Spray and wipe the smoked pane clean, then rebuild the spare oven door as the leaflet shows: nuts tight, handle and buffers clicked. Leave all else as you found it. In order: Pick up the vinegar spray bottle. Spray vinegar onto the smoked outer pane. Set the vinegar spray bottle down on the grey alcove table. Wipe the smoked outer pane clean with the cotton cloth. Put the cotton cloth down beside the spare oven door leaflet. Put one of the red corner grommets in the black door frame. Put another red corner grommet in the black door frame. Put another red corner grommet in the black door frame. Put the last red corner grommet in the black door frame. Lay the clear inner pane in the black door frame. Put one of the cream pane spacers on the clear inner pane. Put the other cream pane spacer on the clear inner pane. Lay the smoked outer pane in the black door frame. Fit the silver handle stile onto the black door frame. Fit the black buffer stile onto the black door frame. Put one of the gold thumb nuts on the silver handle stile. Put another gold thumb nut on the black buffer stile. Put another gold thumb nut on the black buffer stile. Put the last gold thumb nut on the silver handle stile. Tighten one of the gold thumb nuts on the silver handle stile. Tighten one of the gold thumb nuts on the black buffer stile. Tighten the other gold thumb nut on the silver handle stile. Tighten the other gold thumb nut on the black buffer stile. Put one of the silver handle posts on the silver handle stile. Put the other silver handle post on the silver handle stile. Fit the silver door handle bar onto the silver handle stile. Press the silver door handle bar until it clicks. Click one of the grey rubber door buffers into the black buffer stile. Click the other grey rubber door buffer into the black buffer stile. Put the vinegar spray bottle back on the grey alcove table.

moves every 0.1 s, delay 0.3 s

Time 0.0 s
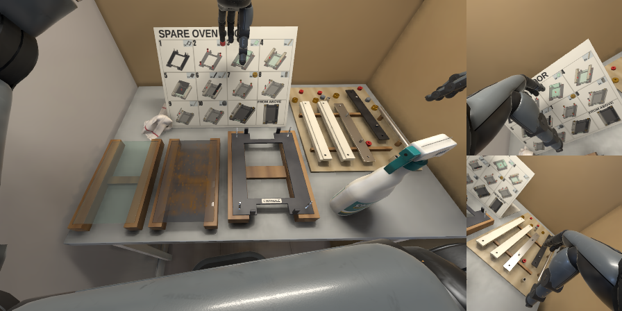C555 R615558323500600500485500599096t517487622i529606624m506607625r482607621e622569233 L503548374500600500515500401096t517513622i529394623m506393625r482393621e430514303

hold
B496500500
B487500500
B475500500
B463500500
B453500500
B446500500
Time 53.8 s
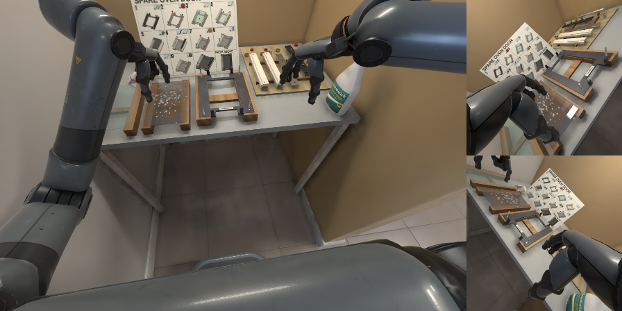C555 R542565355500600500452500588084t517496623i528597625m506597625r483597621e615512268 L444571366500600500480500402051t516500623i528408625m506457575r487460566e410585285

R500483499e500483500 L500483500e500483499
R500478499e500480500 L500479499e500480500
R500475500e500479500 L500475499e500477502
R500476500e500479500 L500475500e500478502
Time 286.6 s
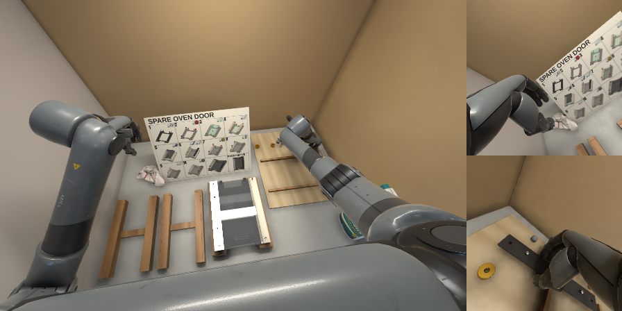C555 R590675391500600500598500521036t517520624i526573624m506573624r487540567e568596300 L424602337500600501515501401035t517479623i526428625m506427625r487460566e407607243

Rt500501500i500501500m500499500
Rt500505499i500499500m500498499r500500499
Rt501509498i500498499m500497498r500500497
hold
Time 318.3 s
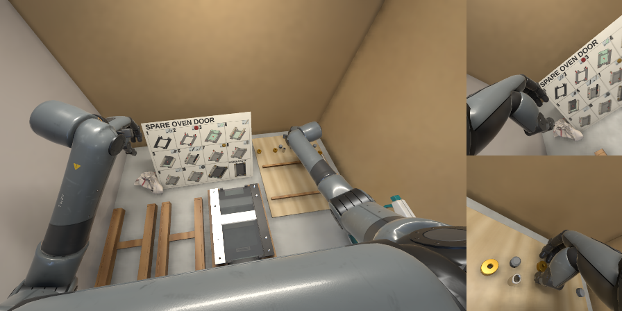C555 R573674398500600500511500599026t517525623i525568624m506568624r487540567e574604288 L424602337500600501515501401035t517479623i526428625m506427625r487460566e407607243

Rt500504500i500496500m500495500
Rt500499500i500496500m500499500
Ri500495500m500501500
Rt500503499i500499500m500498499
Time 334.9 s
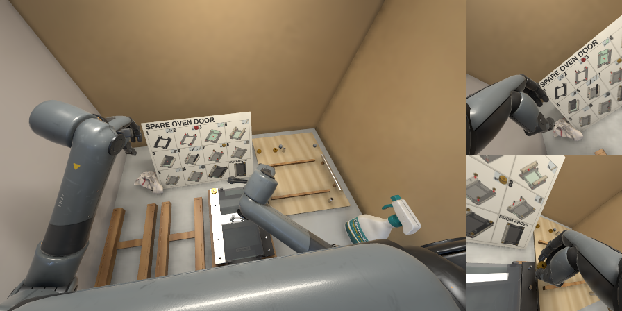C555 R523653330500600500537500593014t517531624i525561625m506561625r486543556e581614246 L424602337500600501515501401035t517479623i526428625m506427625r487460566e407607243

R500499500
hold
hold
R498501501
R497502503
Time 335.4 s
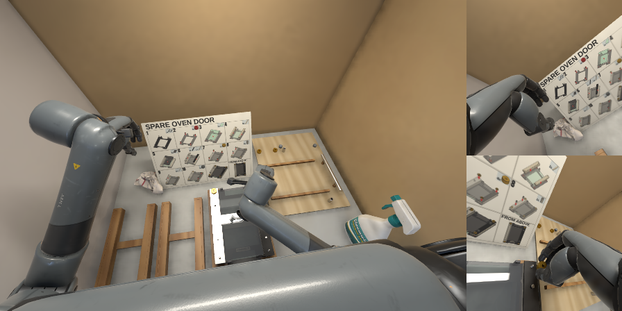C555 R523653330499600500537500593014t517531624i525561625m506561625r486543556e581613246 L424602337500600501515501401035t517479623i526428625m506427625r487460566e407607243

R496502503
R496501503t502509498i500494498
R497501503
R497502503
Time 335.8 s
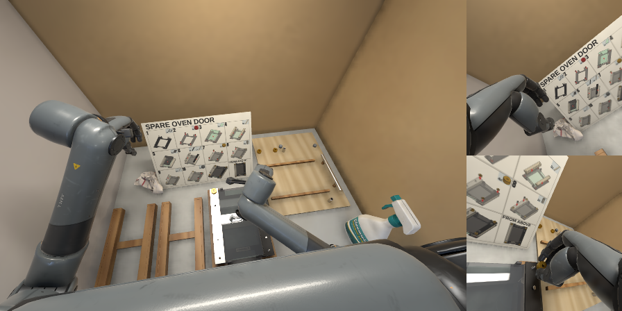C555 R522654331499600500537500593014t517531624i525561625m506561625r486543556e580614247 L424602337500600501515501401035t517479623i526428625m506427625r487460566e407607243

R498503502
R499504501
R500504500
R500504500
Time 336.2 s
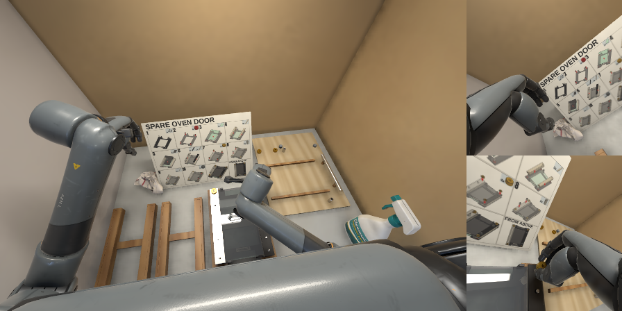C555 R521655332499600500537500593014t517530624i525561625m506560625r486543556e579614248 L424602337500600501515501401035t517479623i526428625m506427625r487460566e407607243

R500504500
R500504500
R500505499
R500500500
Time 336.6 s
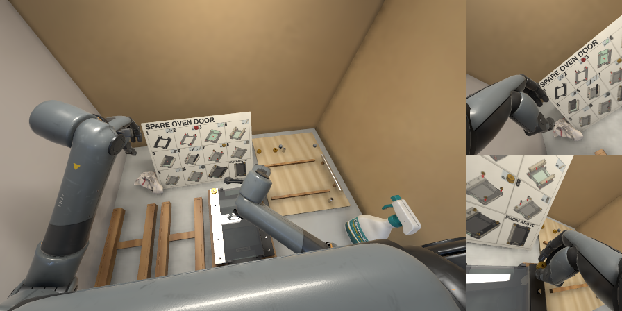C555 R520657332499600500537500593014t517530624i525561625m506560625r486543556e579614248 L424602337500600501515501401035t517479623i526428625m506427625r487460566e407607243

hold
R500500500
hold
hold
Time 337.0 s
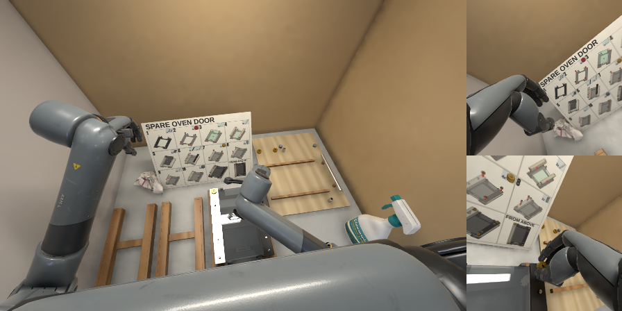C555 R520657332499600500537500593014t518530624i525561625m506560624r486543556e579614248 L424602337500600501515501401035t517479623i526428625m506427625r487460566e407607243

hold
hold
R500502499
R500503499
R500504499
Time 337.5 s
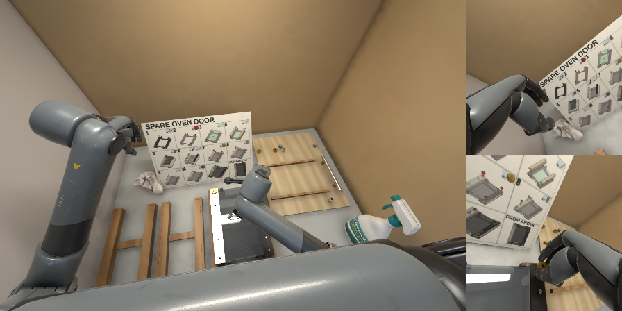C555 R520657332499600500537500593014t518530624i525561625m506560624r486543556e579614248 L424602337500600501515501401035t517479623i526428625m506427625r487460566e407607243

R500500500
hold
R500500500
hold
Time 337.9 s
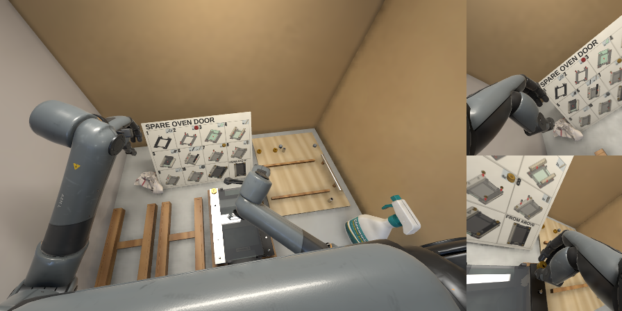C555 R520657333499600500537500593014t518530624i525561625m506560624r486543556e579614248 L424602337500600501515501401035t517479623i526428625m506427625r487460566e407607244

hold
Rt500510498i500495499m500497499
R500501500
R500502500
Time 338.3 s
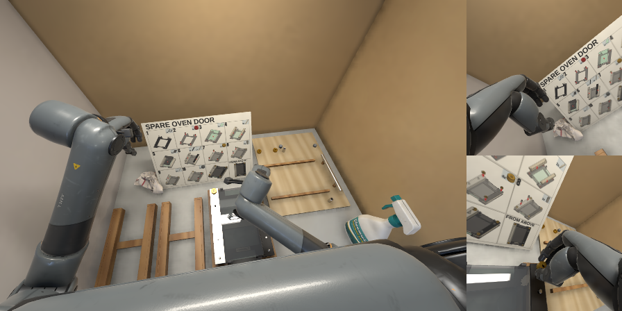C555 R520657332499600500537500593014t518530624i525561625m506560624r486543556e579614248 L424602337500600501515501401035t517479623i526428625m506427625r487460566e407607243

R500504499
R500505499
R500500500
hold
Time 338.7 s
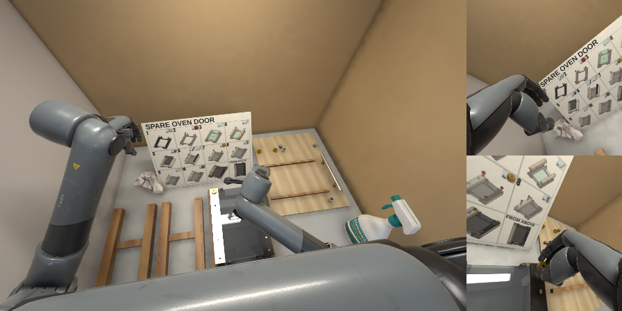C555 R520657332499600500537500593014t517530624i525561625m506561625r486543556e579614248 L424602337500600501515501401035t517479623i526428625m506427625r487460566e407607243

hold
hold
hold
hold
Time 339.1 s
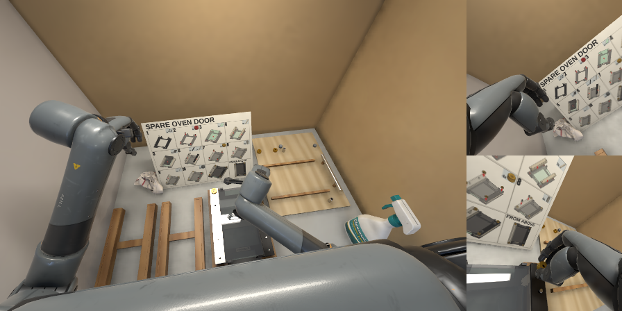C555 R520657332499600500537500593014t517530624i525561625m506561625r486543556e578615248 L424602337500600501515501401035t517479623i526428625m506427625r487460566e407607243

hold
R500500499
R500499499
R500499498
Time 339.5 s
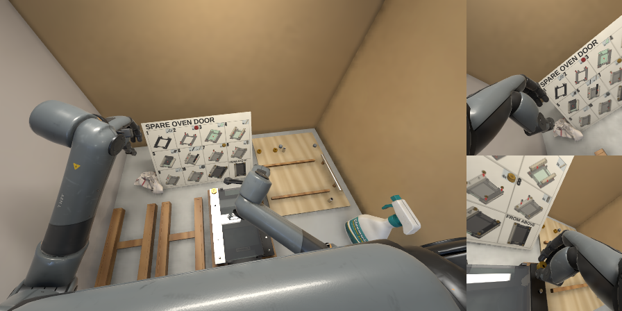C555 R520657332499600500537500593014t517530624i525561625m506561625r486543556e578615248 L424602337500600501515501401035t517479623i526428625m506427625r487460566e407607243

R499499498
R499501498
R500503499
R500504500
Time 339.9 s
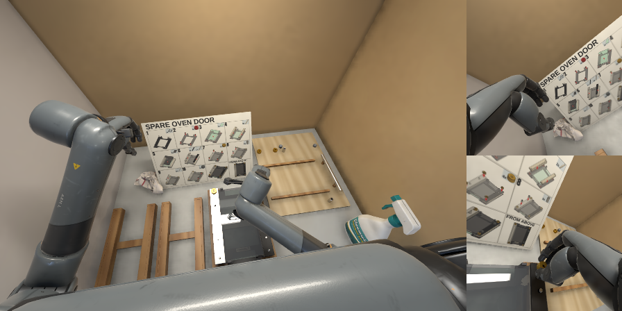C555 R520657332499600500537500593014t517530624i525561625m506561625r486543556e578615247 L424602337500600501515501401035t517479623i526428625m506427625r487460566e407607243

R500505500
R500498500
hold
hold
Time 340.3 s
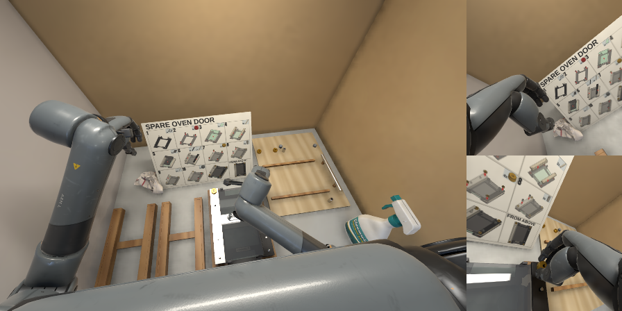C555 R520658331499600500537500593014t517531624i525561625m506561625r486543556e578615247 L424602337500600501515501401035t517479623i526428625m506427625r487460566e407607243

hold
hold
hold
R500500499
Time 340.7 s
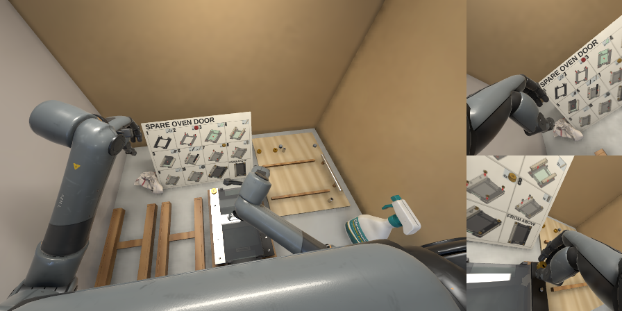C555 R520657332499600500537500593014t517531624i525561625m506561625r486543556e578615247 L424602337500600501515501401035t517479623i526428625m506427625r487460566e407607243

R500501499
R500502499
R500503499
R500503500
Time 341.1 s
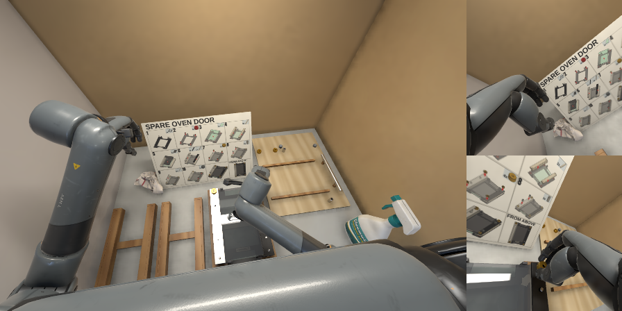C555 R520657331499600500537500593014t517531624i525561625m506561625r486543556e578615247 L424602337500600501515501401035t517479623i526428625m506427625r487460566e407607243

R500502500
R500502499
R500502499
R500502500
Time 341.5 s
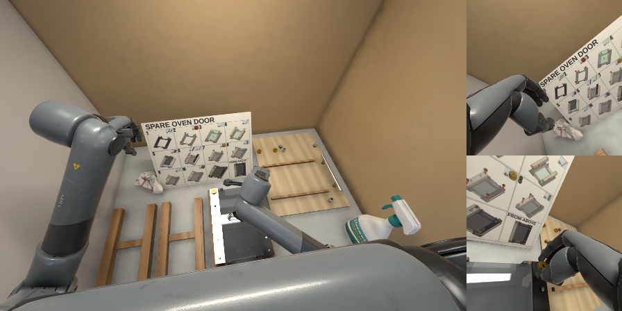C555 R520659331499600500537500593014t517531624i525561625m506561625r486543556e578615247 L424602337500600501515501401035t517479623i526428625m506427625r487460566e407607243

R500502500
R500502499
R501502499
R501503499
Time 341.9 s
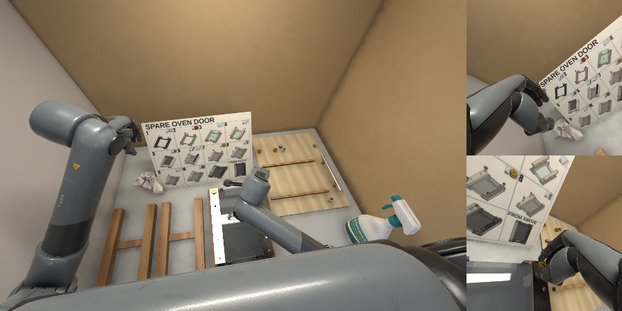C555 R520660331499600500537500593014t517531624i525561625m506561625r486543556e578615247 L424602337500600501515501401035t517479623i526428625m506427625r487460566e407607243

hold
hold
R501501499
R500500499
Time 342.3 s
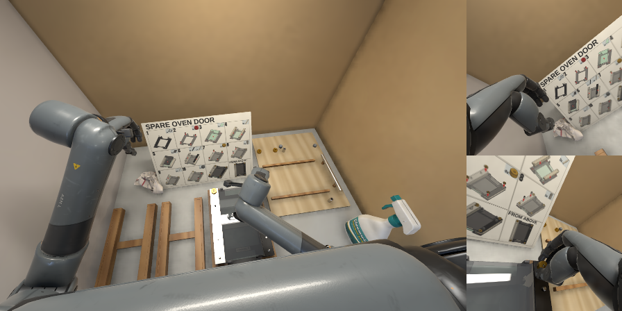C555 R520660331499600500537500593014t517531624i525561625m506561625r486543556e578615247 L424602337500600501515501401035t517479623i526428625m506427625r487460566e407607243

R501500499
R501501499
R501502499
R501502500
R501503500
hold
R500502500
R501501500
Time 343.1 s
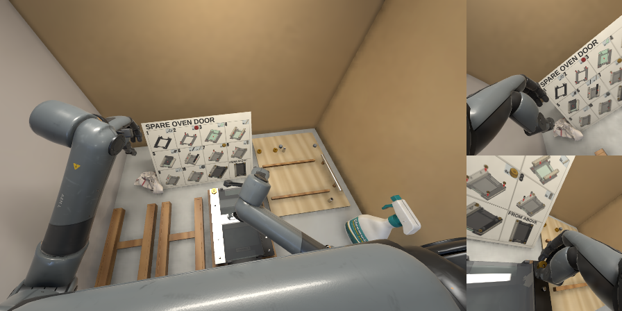C555 R520660332499600500537500593014t517531624i525561625m506561625r486543556e578615247 L424602337500600501515501401035t517479623i526428625m506427625r487460566e407607244

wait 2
R501502500
hold
R501502501
R502501501
R502501500
R501501499
hold
R501502500
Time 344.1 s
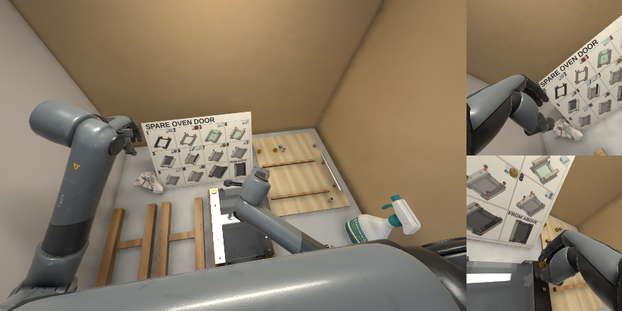C555 R520660332499600500537500593014t517530624i525561625m506561625r486543556e578615247 L424602337500600501515501401035t517479623i526428625m506427625r487460566e407607244

R501503500
hold
R502502499
R501501499
hold
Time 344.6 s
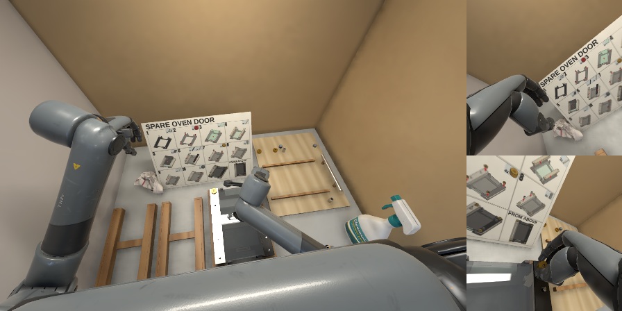C555 R520660332499600500537500593014t517530624i525561625m506561625r486543556e578615247 L424602337500600501515501401035t517479623i526428625m506427625r487460566e407607244

hold
R501502500
R500503500
hold
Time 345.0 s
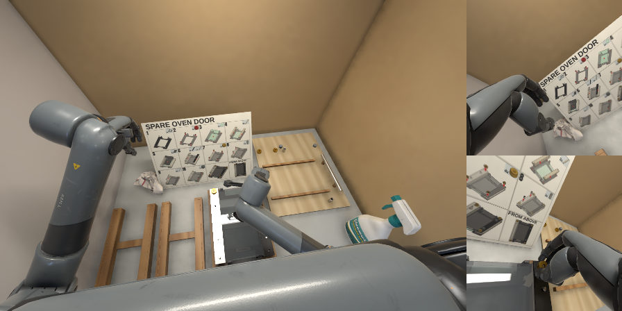C555 R520660332499600500537500593014t517531624i525561625m506561625r486543556e578615246 L424602337500600501515501401035t517479623i526428625m506427625r487460566e407607243

R501501498t502510497
R501501499
R500502500
hold
hold
